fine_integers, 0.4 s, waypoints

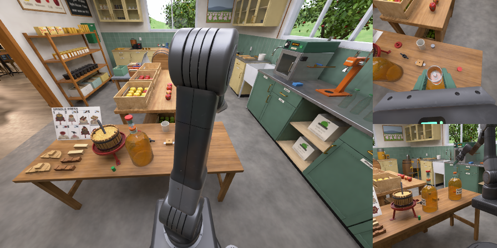R 580 -101 427, 59 22 -77, 35 -94 0, 36. Base. Camera -83 -5 842, 78 -4 -62, -5 -100 0
57963,-10080,42657,-28093,-5022,-10012,3575,0,0,0

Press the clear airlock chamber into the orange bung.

57925,-10091,40707,-28097,-5016,-10026,0,1,-8,1
